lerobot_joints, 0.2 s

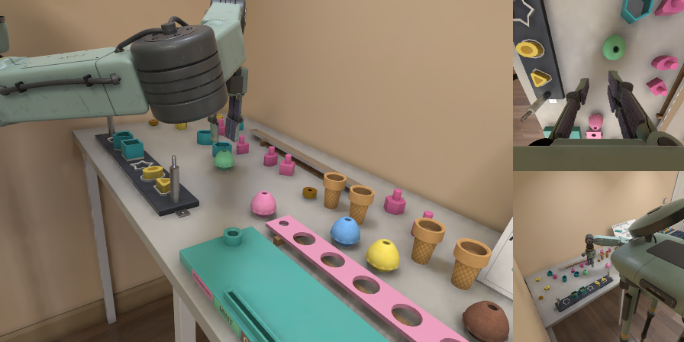R joints 58 99 -77 112 -76 98 -33, 664 -6 114, -1 0 -100, 100 -1 -1, 32. Torso joints 618. Base. Camera 264 -677 370, 55 73 -41, 82 -58 6
{"j1.pos": 58.3, "j2.pos": 98.9, "j3.pos": -77.1, "j4.pos": 112.5, "j5.pos": -75.9, "j6.pos": 98.5, "j7.pos": -32.9, "grip.pos": 27, "t1.pos": 617.8, "forward.pos": 0.0, "left.pos": 0.0, "turn_left.pos": 0.0}

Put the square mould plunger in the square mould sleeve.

{"j1.pos": 53.7, "j2.pos": 99.1, "j3.pos": -79.2, "j4.pos": 99.8, "j5.pos": -78.9, "j6.pos": 99.1, "j7.pos": -41.4, "grip.pos": 27, "t1.pos": 617.7, "forward.pos": -0.1, "left.pos": -0.1, "turn_left.pos": 0.0}
